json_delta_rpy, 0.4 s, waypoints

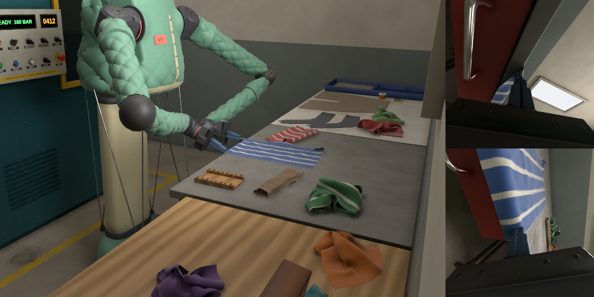R 498 -68 811, 89 12 -43, 43 6 90, 0. L 466 123 808, 98 -19 -4, 8 23 97, 2. Base. Camera 1350 -1549 1393, -47 82 -32, 86 51 2

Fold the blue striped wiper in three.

{"right": {"position": {"x": 6.3, "y": 0.9, "z": 12.7}, "rotation": {"roll": -1.7, "pitch": 11.8, "yaw": -0.2}}, "left": {"position": {"x": 0.1, "y": 0.0, "z": -0.1}, "grip": 0.01}}
